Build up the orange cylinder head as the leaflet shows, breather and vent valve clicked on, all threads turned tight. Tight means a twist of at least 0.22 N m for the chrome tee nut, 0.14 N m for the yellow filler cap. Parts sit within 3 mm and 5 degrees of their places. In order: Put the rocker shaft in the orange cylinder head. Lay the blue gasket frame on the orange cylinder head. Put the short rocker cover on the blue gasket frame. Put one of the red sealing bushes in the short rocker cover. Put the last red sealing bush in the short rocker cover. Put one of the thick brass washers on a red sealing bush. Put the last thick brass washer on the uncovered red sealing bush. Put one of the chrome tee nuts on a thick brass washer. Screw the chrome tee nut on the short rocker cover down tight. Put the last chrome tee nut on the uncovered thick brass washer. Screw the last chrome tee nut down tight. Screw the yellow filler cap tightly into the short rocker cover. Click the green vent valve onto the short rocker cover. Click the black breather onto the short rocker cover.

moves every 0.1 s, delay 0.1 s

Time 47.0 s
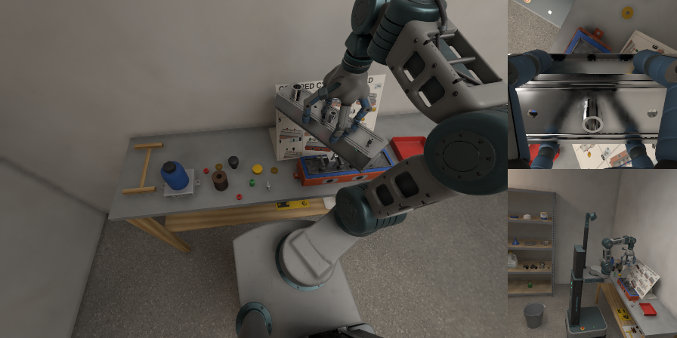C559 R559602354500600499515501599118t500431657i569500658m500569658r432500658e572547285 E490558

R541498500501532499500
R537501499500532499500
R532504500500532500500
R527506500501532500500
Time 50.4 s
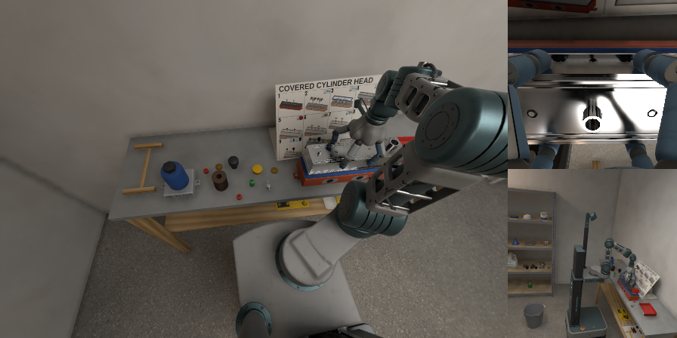C559 R588641354501600500579499438118t500431657i569500658m500569658r432500658e570546290 E490558

R500504500m498457494
R500504499m498457494
R500503500m498457494
R500503500m498457494
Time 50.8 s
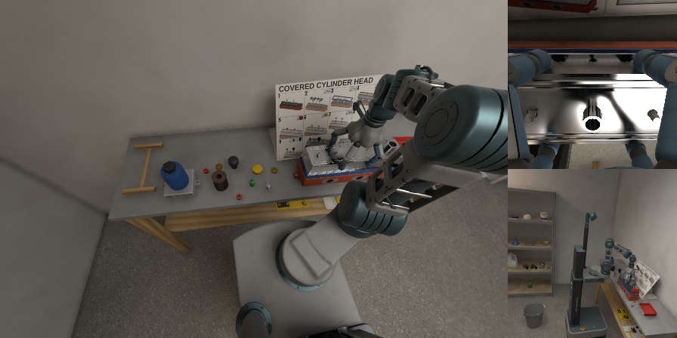C559 R588644354501600500579500439118t500431657i569500658m500569658r432500658e570546292 E490558

R500503500m498457493
R500503499m497458493
R500503500m497458494
R500503500m497458494
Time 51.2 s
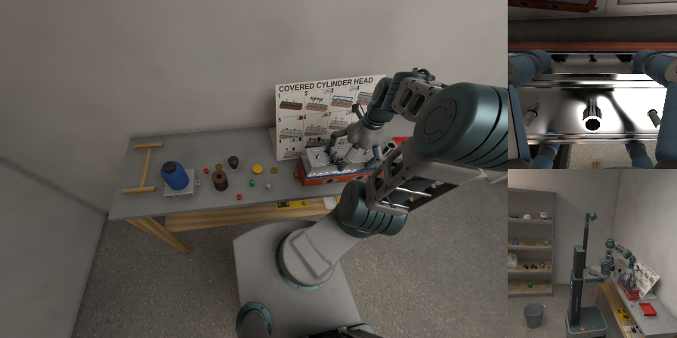C559 R588646354501600500579500439118t500431657i569500658m500569658r432500658e570546293 E490558

R499503500m497458494
Rm497458493
Rm497457493
Rm497458494
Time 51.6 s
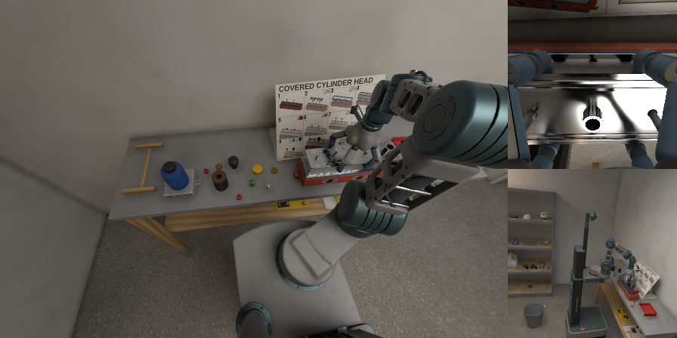C559 R588647354501600500579499439118t500431657i569500658m500569658r432500658e571546294 E490558

Rm497458494
R500501500t500521499i468500498m498468497r533500497
Rt500507500i489500500m499489500r511500500
Rt500499500i501500500m500501500r499500500
Rt500497500i503500500m500503500r497500500
Rt500496500i505500500m500505500r495500500
Rt500490500i510500500m500510500r490500500
Rt500490500i511500500m500511500r490500500
Rt500495500i505500500m500505500r495500500
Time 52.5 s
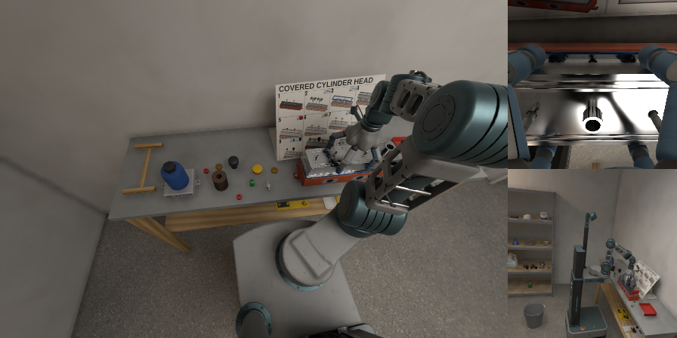C559 R588648354501600500579499439136t500422657i577500658m500577658r423500658e571546294 E490558

Rt500500501
Rt500502500i498500500m500498500r501500500
R500499500
R500493500
R500486500501500499500
R498483498506497496500
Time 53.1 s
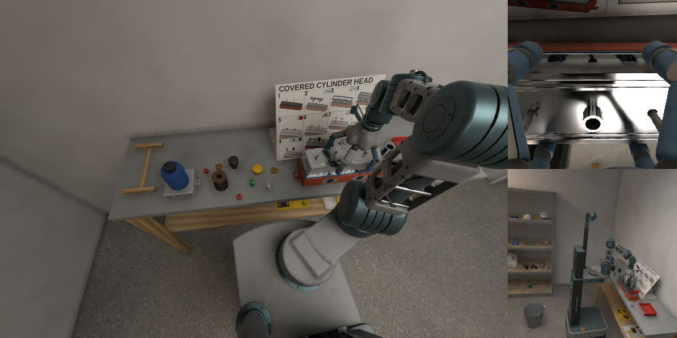C559 R588646354501600500579499439140t500421657i580500658m500579658r420500658e570546293 E490558

R494482497512494493500
R487481494516491490500e498508445
R479482493516488489500e511513443
R472488491511487492500e524514457
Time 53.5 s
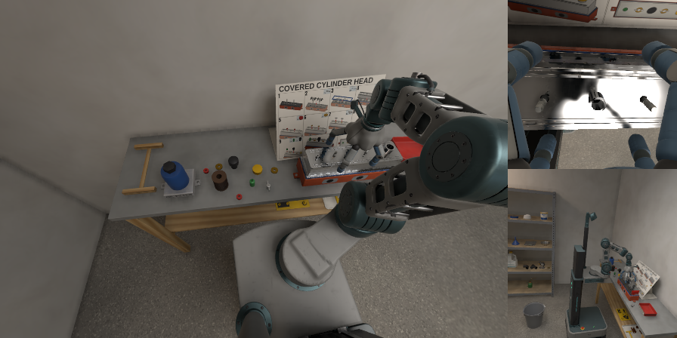C559 R585639354510598516584501445140t500421657i579500658m500579658r421500658e568548277 E490558

R467494490505487495500e534509478
R461498490502486498500e536503495
R452500490500485500500e531500509
R446501490498484501500e520495519
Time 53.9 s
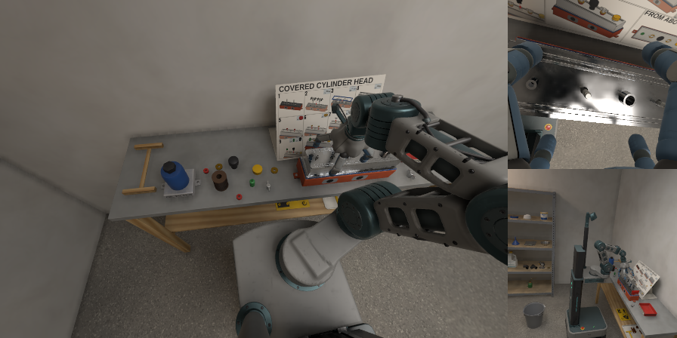C559 R572635350514594530593498463140t500421657i579500658m500579658r421500658e581552265 E490558

R442502491497484502500e507490524
R441502491497485503500e496490526
R441501492497486503500
R441501492497487503500
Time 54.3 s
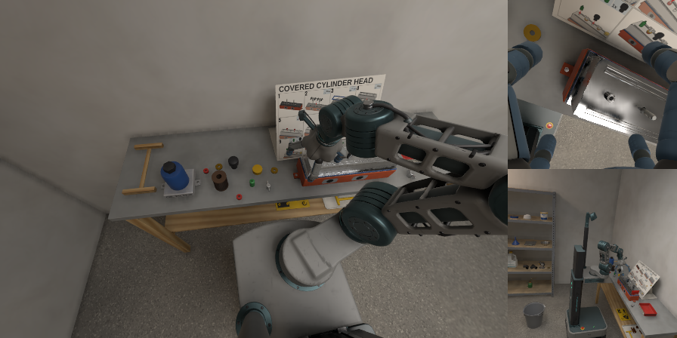C559 R548636346506595530599499484140t500421657i579500658m500579658r421500658e586549275 E490558

R441502490497488503500
R443504486496488503500
R445506483495488502500
R446509480493489501500
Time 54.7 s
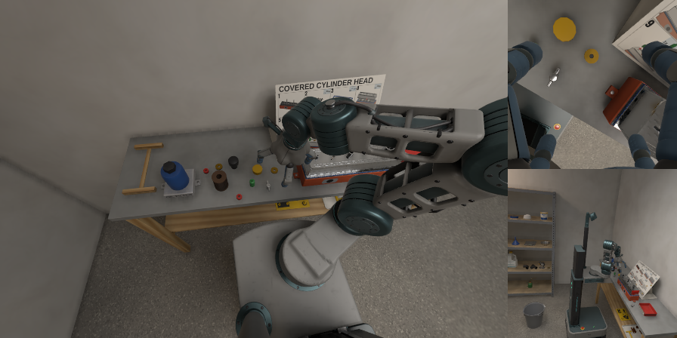C559 R523637341498597526600502502140t500421657i579500658m500579658r421500658e580548288 E490558

R447510476491490500500
R449510476490490499500
R453509478489491497500
R459506482489493496500
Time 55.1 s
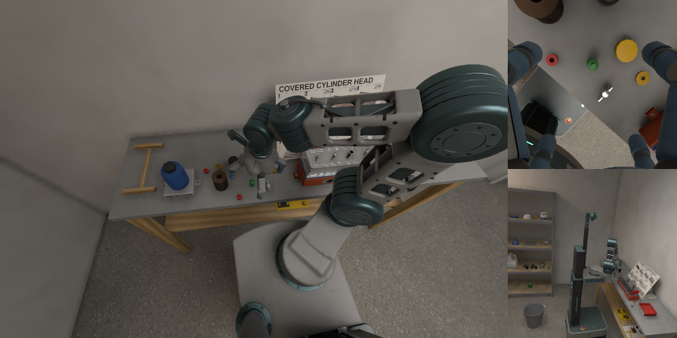C559 R501641331495599514599502517140t500421657i579500658m500579658r421500658e565546299 E490558

R470503489491495497500
R482501495494497498500
R493500498
hold
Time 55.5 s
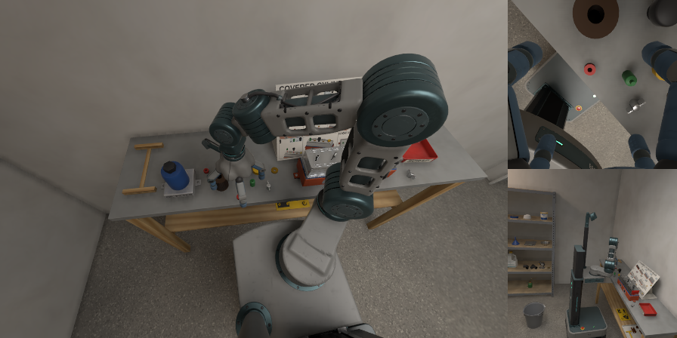C559 R487643325500600501597499524140t500421657i579500658m500579658r421500658e550547306 E490558

hold
hold
R500509500t500510500i492500500m500492500r509500500
R501521500t500513500i489500500m500489500r512500500
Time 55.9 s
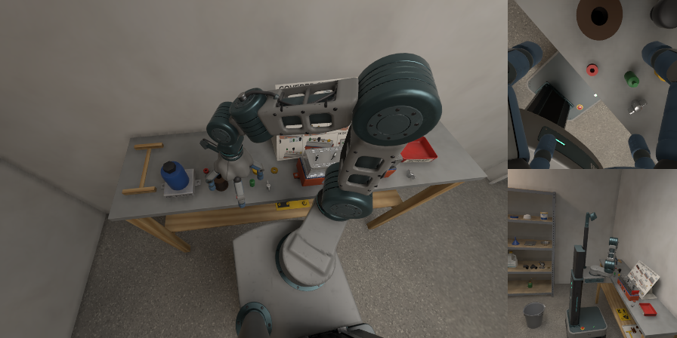C559 R487643325500600500597500525140t500421657i579500658m500579658r421500658e549547306 E490558

R501539500t500513500i489500500m500489500r512500500
R501551500t500513500i489500500m500489500r511500500
R500550500t500513500i489500500m500489500r512500500
R500541500500500501500t500512500i489500500m500489500r512500500e477511506
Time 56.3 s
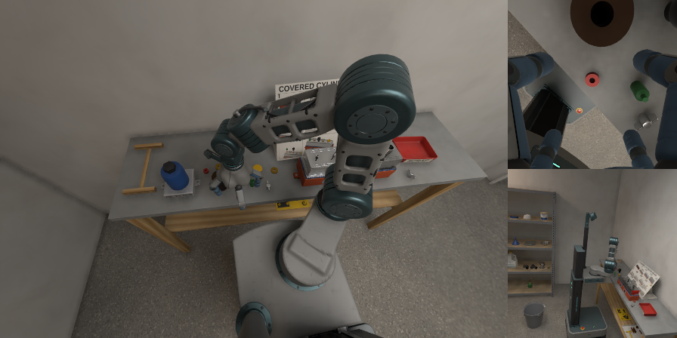C559 R487658325501600500597499525112t500436657i567500658m500567658r434500658e542549308 E490558

R501528500t500512500i489500500m500489500r512500500
R501516500t500512500i489500500m500489500r512500500
R500507500t500512500i488500500m500488500r512500500
Rt500512500i488500500m500488500r512500500
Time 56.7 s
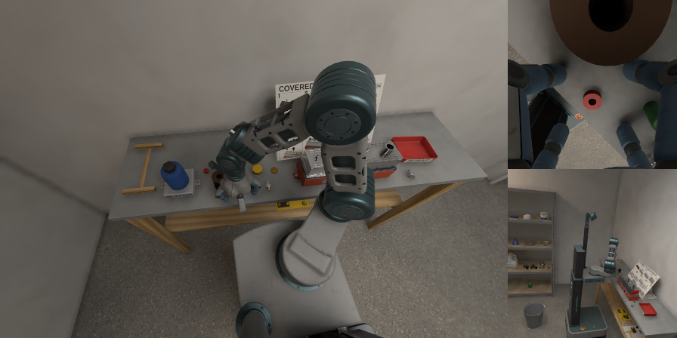C559 R487671325500600500597500525083t500452657i554500658m500554658r448500658e534552310 E490558

Rt500512500i487500500m500488500r513500500
Rt500512500i487500499m500487499r513500499
Rt500512500i486500499m500487499r513500499
Rt500512500i487500500m500487500r512500500
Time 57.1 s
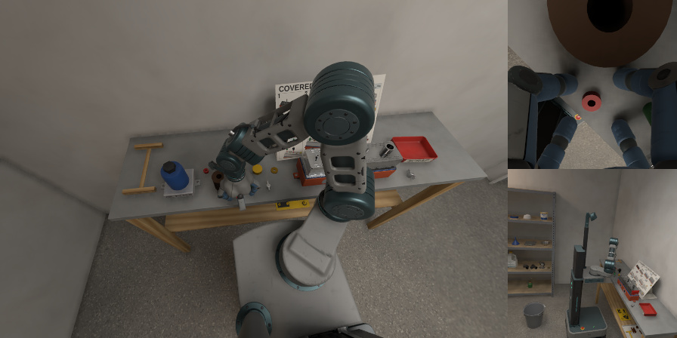C559 R487671325500600501597500524058t500467657i541500658m500545658r463500658e534552310 E490558

Rt500512500i488500500m500488500r511500500
Rt500510500i488500500m500488500r511500500
Rt500505500i487500500m500487500r512500500
Rt500503500i489500500m500487500r505500500
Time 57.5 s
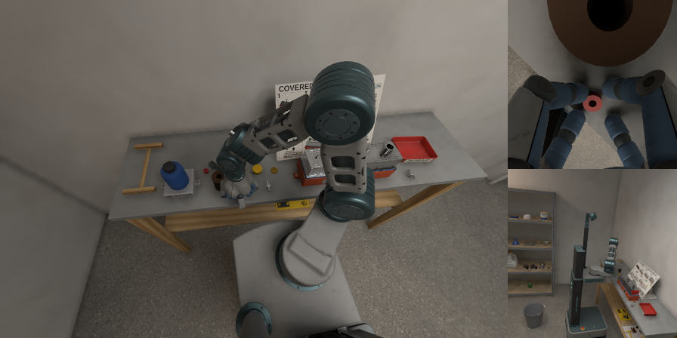C559 R487671325500600500597500524031t500482658i526500658m500532658r476500657e534552310 E490558

Ri494500500m500487500r505500500
Rt500506497i491500496m500491496r509500496
R500502499t500506497i491500495r510500495
R500498499
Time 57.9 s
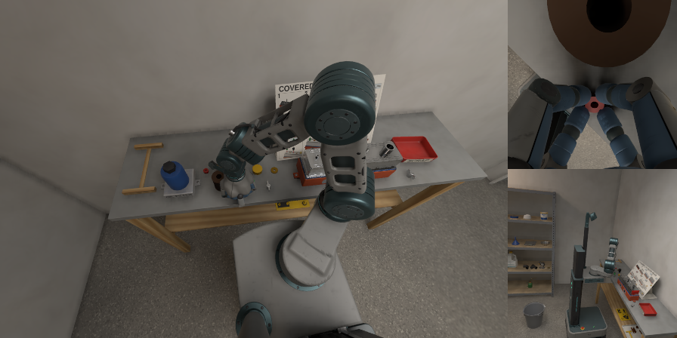C559 R487670325500600501597500524017t500485657i518500658m500521658r482500658e534552310 E490558

R500491500
R501482502
R504474505501499500500i496500498r504500498
R517469511504498500500t500502499i497500498m500498499r504500498
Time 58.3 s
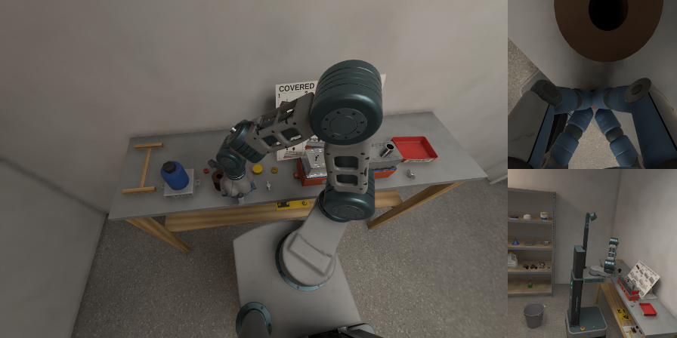C559 R487667325500600500597500525009t500489655i512500655m500517655r488500655e537551310 E490558

R523473513505498501500t500496502i503500503m500502503r497500503
R516486507
Rm500501503
Rm500498501
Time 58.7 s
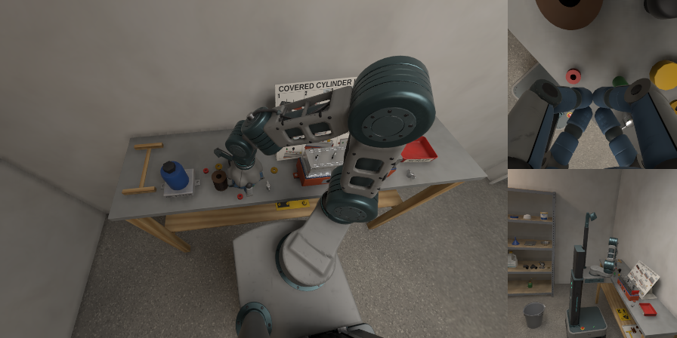C559 R494656330498600505596500527012t500486657i514500657m500518656r486500657e548548306 E490558

R499501499500499500500t500490500i509500500m500506500r490500500
R496503497499497500500t500490500i510500500m500507500
R490508494498495499500
R486515491496494499500
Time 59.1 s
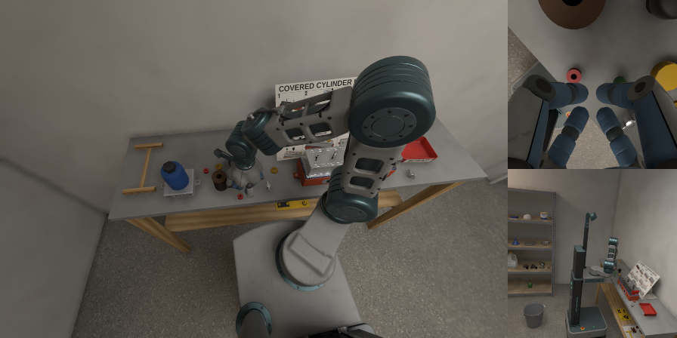C559 R493657329498600505596500529024t500478657i521500658m500522657r479500658e548548306 E490558

R487521491496493499500
R492525495
R497524498499498500500
R500518499
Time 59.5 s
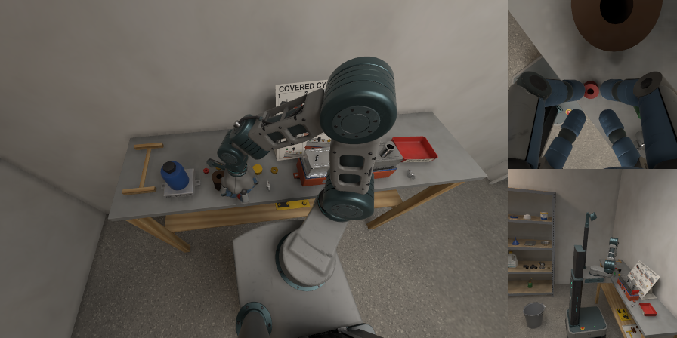C559 R488665326500600500593500537030t500475657i525500658m500525657r475500657e538550309 E490558

R501511500
R500505500
R500502500
hold
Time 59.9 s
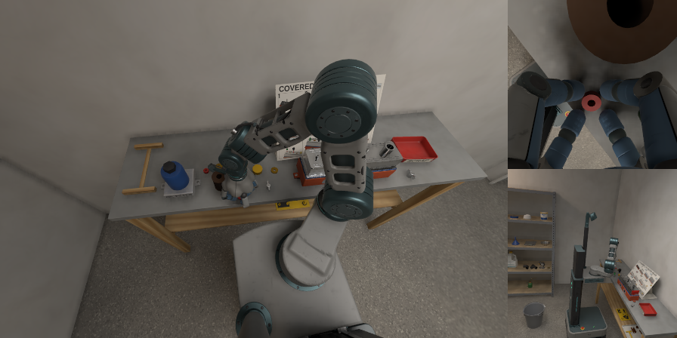C559 R488671326500600500593500537030t500475657i525500657m500525657r475500657e534552311 E490558

hold
Rt500508500i492500500m500492500r508500500
Rt500501499i497500499m500497499r503500499
Rt500504498i491500497m500492497r508500497
Rt500505498i490500496m500491496r509500496
hold
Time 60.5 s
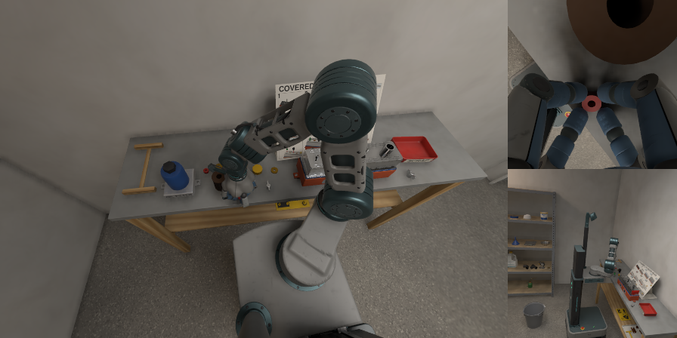C559 R488671326500600500593500537022t500479656i520500656m500520656r480500656e534552311 E490558

hold
R501499500
R501495500
R500488500
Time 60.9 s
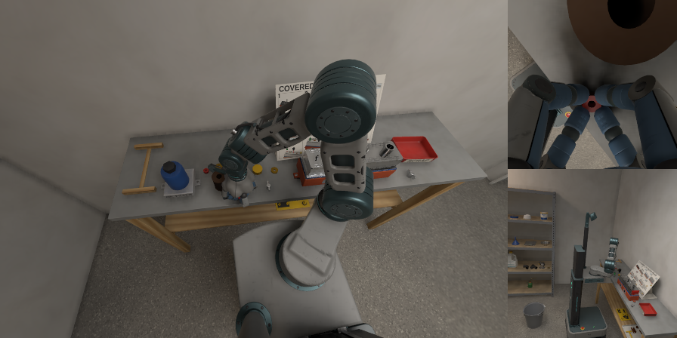C559 R488671326500600500593500537016t500482656i517500656m500517655r482500656e534552311 E490558

R501480502501500500500
R506474505502499500500
R519469511503498500500
R533467516505497500500
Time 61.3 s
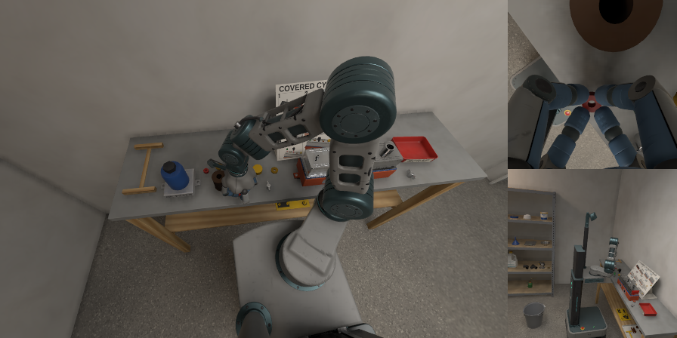C559 R489663327499600501593500538016t500482656i517500656m500517655r482500656e541550309 E490558

R544468518507496500500
R549471517508495499500
R552474517509494498500
R554476516509494497500
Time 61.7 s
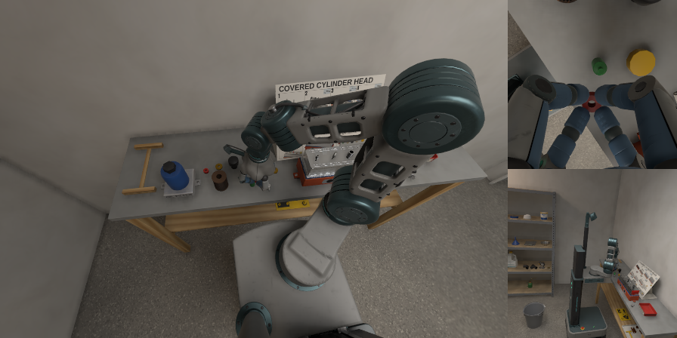C559 R506649334499599510590497543016t500482656i517500656m500517655r482500656e562546300 E490558

R555477516508494497500e539502464
R555479516507494496500e531503462
R556480514507494494500e522503463
R556483514506493493500e517503465
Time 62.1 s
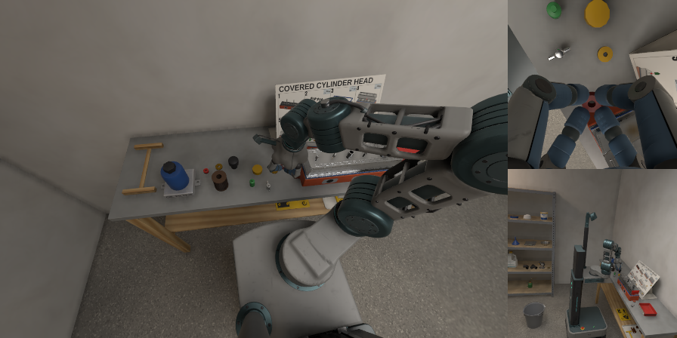C559 R529639341500598522586489550016t500482656i517500656m500517655r482500656e580547285 E490558

R557485512505493492500e510502467
R558488510505493491500e504501469
R558492506504492489500e501501471
R559494502502492489500e495499473
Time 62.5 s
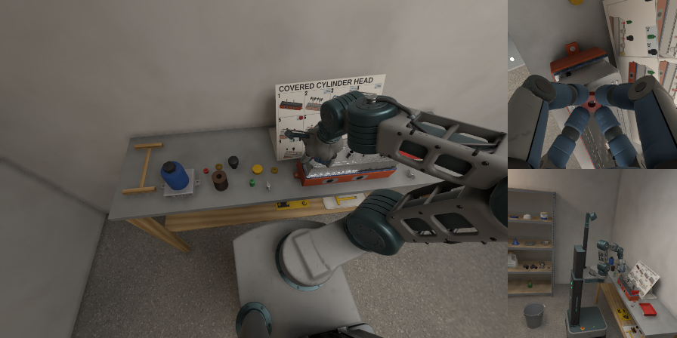C559 R554633346508595530578476557016t500482656i517500656m500517655r482500656e585548270 E490558

R560497499500493489500e491499477
R559498500497493492500
R557498506491493497500
R554496513486493502500
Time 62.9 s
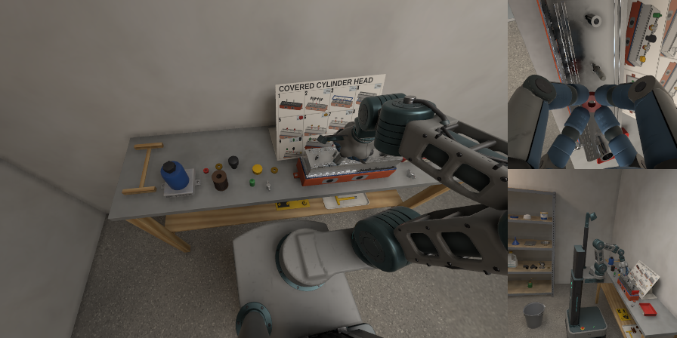C559 R580631347517594531567466566016t500482656i517500656m500517655r482500656e581548260 E490558

R545495519483494507500
R535495520483496510500
R524496518485497509500
R515497514489498506500
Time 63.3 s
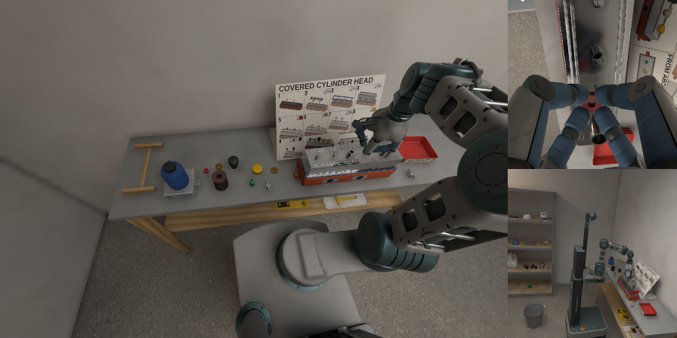C559 R599629353506599509563489577016t500482656i517500656m500517655r482500656e578547279 E490558

R507498507495499503500
hold
Rt500504498m500496499
hold
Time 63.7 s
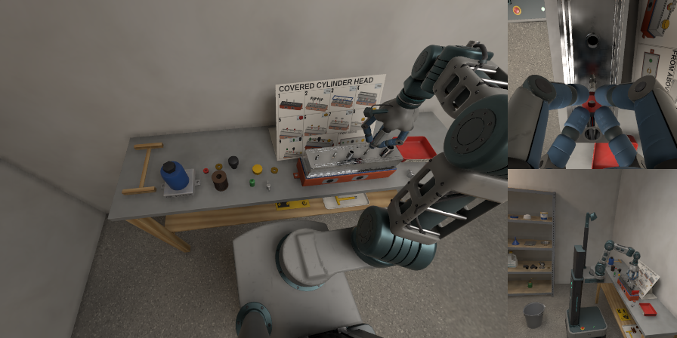C559 R603628356500600499561501579016t500482656i517500656m500517655r482500656e581548289 E490558

R499501501
R500506501500500501500
R500511500499500503500
R500516500
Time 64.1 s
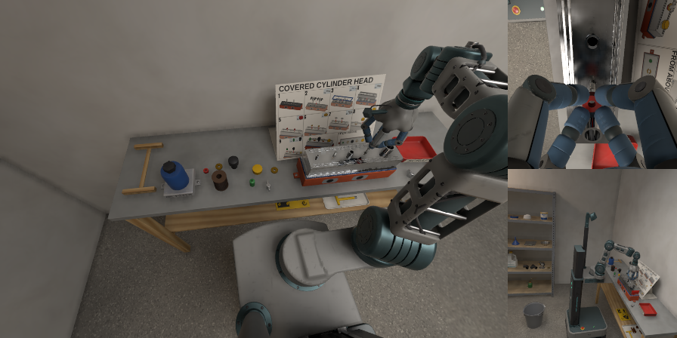C559 R603629356499600500561501579016t500482656i517500656m500517656r482500656e582548290 E490558

R500518500
R500518500
R500517500
R500514500i494501497m500495497
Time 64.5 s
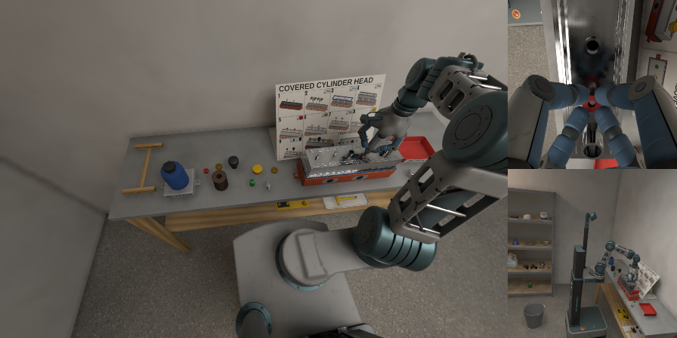C559 R603636356497600499562503579016t500482656i517500656m500517656r482500656e583549292 E490558

R500509500
hold
R499501500
hold
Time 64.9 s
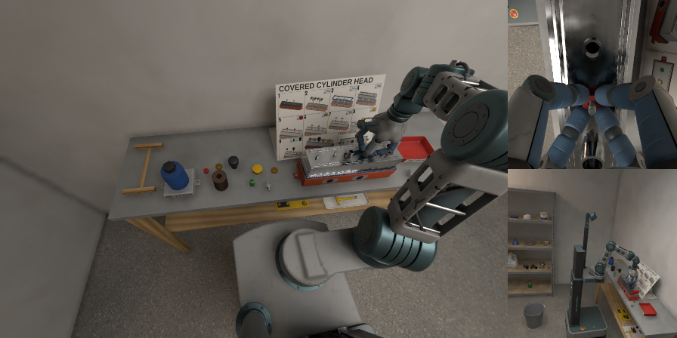C559 R603641356497600499562503579015t500482656i517500656m500517656r482500656e583549293 E490558

hold
Rt500502499i496501498m500497499r504501499
Rt500501500i499500500m500499500r501500500
Rt500498500i502500500m500502500r499500500
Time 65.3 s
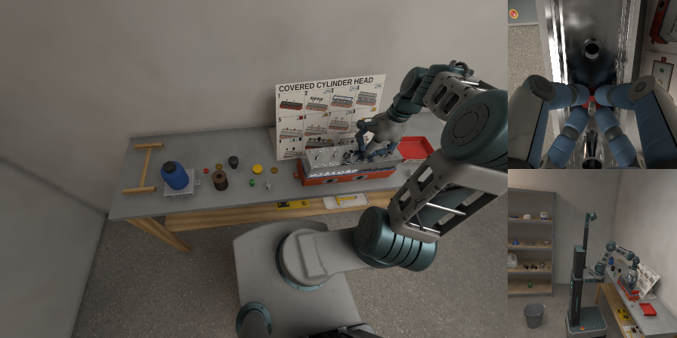C559 R603641356497600499562503579016t500482656i517500656m500517656r482500656e583549293 E490558

Rt500496500i504500500m500504500r496500500
Rt500496500i504500500m500504500r495500500
Ri504500500m500504500
Rt500498500i503500500m500503500
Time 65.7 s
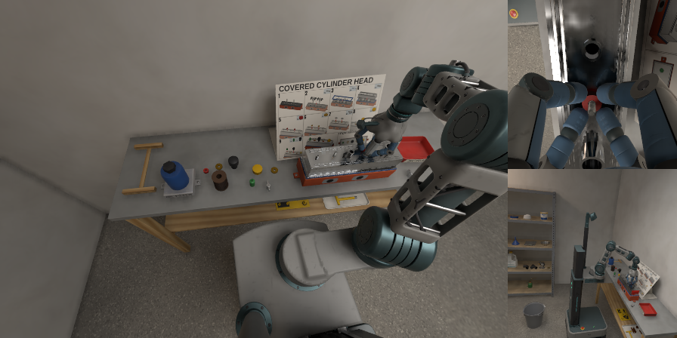C559 R603641356497600499562503579023t500478656i521500656m500520656r479500656e583549293 E490558

hold
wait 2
R500498500
R500491500
R498485500502500498500t500499501i501500501m500501501r498500501
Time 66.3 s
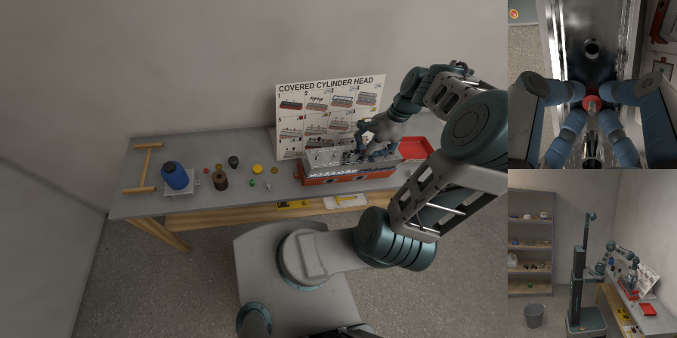C559 R603640356497600499562503579027t500476656i523500656m500523656r477500656e583549293 E490558

R490484499509499494500t500498501i502500501m500502501
R479485499515497491500i502500501m500503501r497500501
R470485499517493491500
R462485501517489492500t500499500
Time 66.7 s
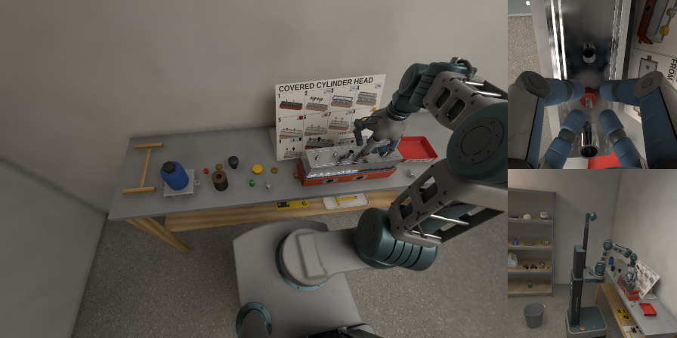C559 R598634356505599511560489579031t500475657i525500657m500525657r475500657e579547283 E490558

R454486503515486493500i501500500
R449487504513483494500
R447490505511481495500
R446492505509480496500e512501494
